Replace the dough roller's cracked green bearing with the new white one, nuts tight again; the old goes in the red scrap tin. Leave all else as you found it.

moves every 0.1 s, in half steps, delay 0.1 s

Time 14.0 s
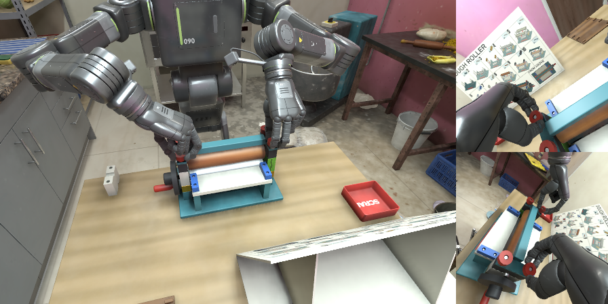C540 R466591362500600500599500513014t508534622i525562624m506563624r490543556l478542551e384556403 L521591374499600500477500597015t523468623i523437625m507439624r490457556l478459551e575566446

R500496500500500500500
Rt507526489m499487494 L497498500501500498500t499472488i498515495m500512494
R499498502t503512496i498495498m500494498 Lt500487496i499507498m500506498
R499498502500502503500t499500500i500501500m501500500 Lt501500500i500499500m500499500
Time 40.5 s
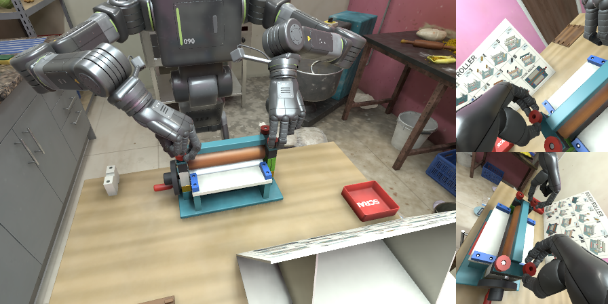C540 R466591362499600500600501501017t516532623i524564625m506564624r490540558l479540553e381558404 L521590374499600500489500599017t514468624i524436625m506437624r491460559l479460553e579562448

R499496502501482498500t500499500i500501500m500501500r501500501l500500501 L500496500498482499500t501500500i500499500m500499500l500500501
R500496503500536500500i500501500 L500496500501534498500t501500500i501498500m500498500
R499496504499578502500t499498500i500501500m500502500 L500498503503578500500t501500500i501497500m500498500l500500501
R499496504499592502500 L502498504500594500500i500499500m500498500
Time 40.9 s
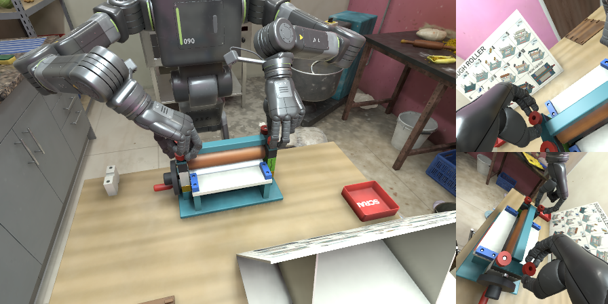C540 R466590361500600500600500499021t516530624i524566625m506565624r491540559l478540554e383558403 L520590374500600500490500599021t514472624i524435625m506436625r491460560l479460554e577560446

R502498504500592500500 L503498502500596500500e531486528
R502498504501592498500e494524508 L502498501500596500500
R502498504500594500500e516538499 L500498500500594503500i500501500
R500498503500596500500 L501498498500596503500
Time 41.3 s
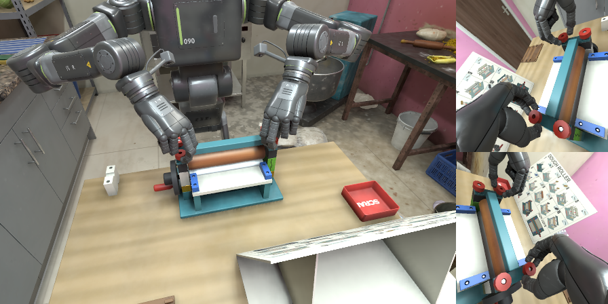C540 R466590362500600501576501435022t516529624i524567625m506567624r491540559l478540554e377559407 L521590374501600501557499582022t515471624i524433625m506434625r491460560l479460555e583559452

R502498501500598500500m500499500 L502498501499598502500
R503498502500594500500t499500501i499497500m501500501r499500507l500499506e556494475 L500496503499594502500i500499501m500501501r499500506l500501505
R502498504499562502500t499499501i500496500m501497501 L499496502499560502500t501499500i499500500m501500500
Rt499500500i500499500m500501501 L499496502500522500500t501491498i499504499m500504499r499499503l500500502
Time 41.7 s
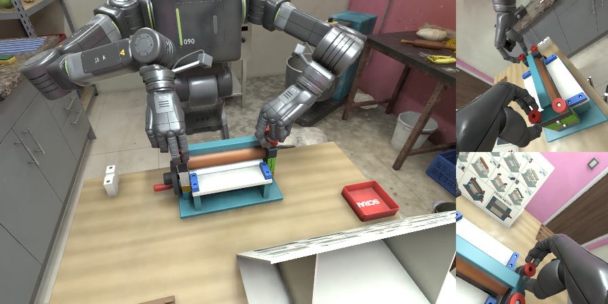C540 R467590362501600500518500402022t515528624i524565626m506566625r490540563l478539557e385561403 L521590373500600500596500528022t515471624i524433625m506434625r490461563l479461557e578559446

R499498504t501508498i499496499m500497499r500501500l501500500 Lt502483495i499508498m500507497r500499497l501499498
R498498503502492501500t501512497i499495498m500496498r500500497l501500497 L499498504500494500500t502482495i499509498m499508497r500500497
R498498503500460500500t501509498m500496499 L499498504500460500500i499509498m500508497r500500497l501500497
R498498503500424500500t501509497i499494498m500496498r500500497l501500497 L499498504500422500500t503484495m500509497r500500497l500500498
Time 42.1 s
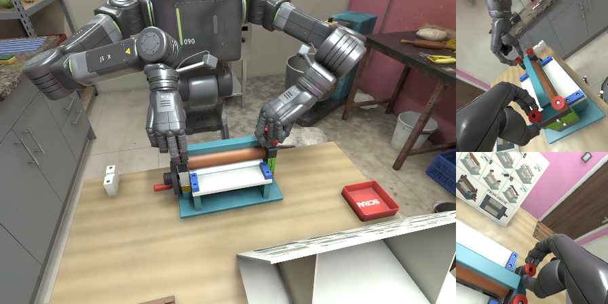C540 R467590362500600500520500402019t515531624i524564625m507565625r490540564l479539558e387561402 L521590373500600500596500529017t514467623i524434625m506436624r490460563l479460557e577559445

R498496503500406500500t500512496i499494498m499495498r500500497l501501497 L498498503498406499500i498510497l500500498
R499498502500402500500t500514496i499492498m499494498e461484516 L498498503500404500500r500499497l500500498
R497496500500404497500t500515495i499491497m500493497r500500497l500500498 L498498503499404502500
R498496499500406497500t500516495i499490497m500492497l500500498 L498498503500406500500r500499497l500499498
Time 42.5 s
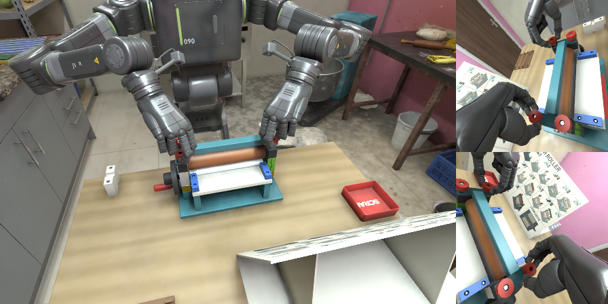C540 R467590362499600500577501436017t516532624i524564625m506565625r490540560l479540554e378559406 L521590374500600501556499583017t515467624i523435625m506436625r490459559l479460554e584558452

R498498499501404498500r500501497l500500498 L497498500500404500500
R498496499501402498500l500501498 L497498500498404499500
R500496500500408497500t500512496i498493498m500494498 L497498500498408499500t502487496i499506498m500505498r500499499l500499499
R500496500500442497500t500504499i499498499m500498499r500500501l500500501 L498496499498442499500t500495499i500502500m500502500r500499500l501500500
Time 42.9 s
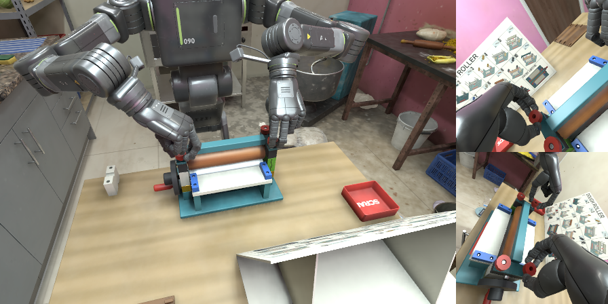C540 R466590362500600500600500503017t516532624i524564625m506564624r490541557l479540552e382559404 L521590374499600500487500599017t515468624i523435625m506437624r490459557l478459552e580558448

R500496503500488500500t500499500i500501500m500501500 L498498499500488497500t500500499i500499500m500499500r500500501l500501501
R500496503499540502500t500499500m500501500r500499501 L500498500501540498500t501500500i500498500m500498500l500501501
R500498503500580500500t500498500i500501500m500501500e451492518 L502498501501580498500t501500500i500497500m500497500
R499498504500596500500m500501500 L503498502500596500500
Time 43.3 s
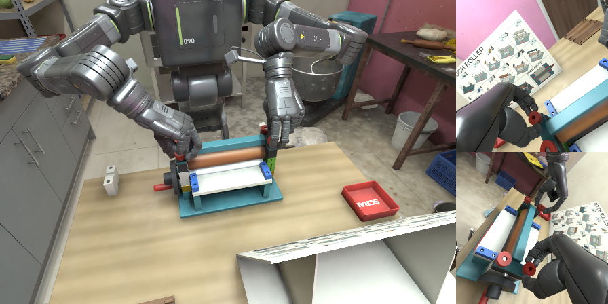C540 R466590362499600500600501497021t516530624i525566625m506566625r490540559l479540553e384560404 L521590374500600501492499600021t515471624i523434625m506435625r490459558l478460553e578558446

R499496504500596500500 L502498501500598500500i500500501e527492528
R502496504501596498500m500499500e491502506 L503498500500598500500i500502500
R503498502501596498500 L503496500499596502500
R502500501500596500500 L503498500499596502500
